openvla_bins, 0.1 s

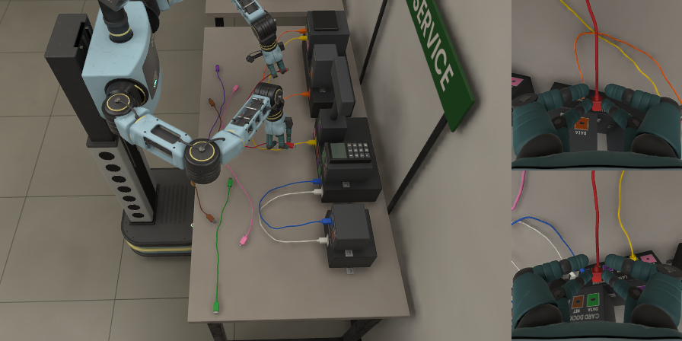R 89 -94 1392, 23 58 78, 30 -80 51, 17, tips 19 -17 109, 19 17 109, -19 13 129, -19 -14 129. L 78 -373 1557, 24 44 86, -31 -81 50, 17, tips 19 17 109, 19 -16 109, -19 -13 129, -19 14 130. Base. Camera 1270, 1 -53 -85

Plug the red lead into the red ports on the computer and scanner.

134 132 144 128 121 116 40 128 128 128 128 128 128 128 128 128 128 128 128 135 128 129 128 135 138 39 128 128 128 128 128 128 128 128 128 128 128 128 128 128 128
